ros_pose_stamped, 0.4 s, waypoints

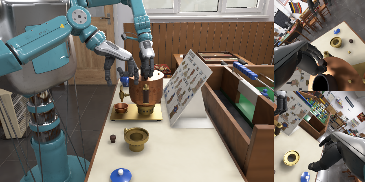R 535 -107 289, 7 3 -100, 94 33 8, 47, tips 15 4 124, 15 89 125, 6 44 74. L 510 152 234, -1 1 -100, -67 74 1, 27, tips 16 -26 124, 24 -68 125, 7 -68 125. Base. Camera 842 -663 529, -39 83 -40, 91 42 -1
right_pose: {position: {x: 0.5350, y: -0.1070, z: 0.2893}, orientation: {x: 0.576, y: 0.817, z: 0.035, w: 0.021}}
right_gripper: {position: 0.0470}
right_thumb: {thumb_x: 0.0152, thumb_y: 0.0045, thumb_z: 0.1245}
right_index: {index_x: 0.0152, index_y: 0.0894, index_z: 0.1252}
right_middle: {middle_x: 0.0060, middle_y: 0.0436, middle_z: 0.0741}
left_pose: {position: {x: 0.5103, y: 0.1518, z: 0.2338}, orientation: {x: 0.359, y: -0.933, z: -0.006, w: 0.003}}
left_gripper: {position: 0.0270}
left_thumb: {thumb_x: 0.0155, thumb_y: -0.0257, thumb_z: 0.1241}
left_index: {index_x: 0.0236, index_y: -0.0679, index_z: 0.1252}
left_middle: {middle_x: 0.0068, middle_y: -0.0676, middle_z: 0.1252}
base: {forward: 0.0000, left: 0.0000, turn_left: 0.000}

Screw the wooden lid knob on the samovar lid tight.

right_pose: {position: {x: 0.5348, y: -0.1071, z: 0.2892}, orientation: {x: 0.576, y: 0.817, z: 0.035, w: 0.021}}
right_gripper: {position: 0.0473}
right_thumb: {thumb_x: 0.0155, thumb_y: 0.0042, thumb_z: 0.1244}
right_index: {index_x: 0.0151, index_y: 0.0896, index_z: 0.1252}
right_middle: {middle_x: 0.0061, middle_y: 0.0437, middle_z: 0.0739}
left_pose: {position: {x: 0.5106, y: 0.1508, z: 0.2343}, orientation: {x: 0.587, y: -0.809, z: -0.004, w: 0.004}}
left_gripper: {position: 0.0276}
left_thumb: {thumb_x: 0.0157, thumb_y: -0.0250, thumb_z: 0.1242}
left_index: {index_x: 0.0236, index_y: -0.0677, index_z: 0.1252}
left_middle: {middle_x: 0.0068, middle_y: -0.0680, middle_z: 0.1254}
base: {forward: 0.0000, left: 0.0001, turn_left: 0.000}
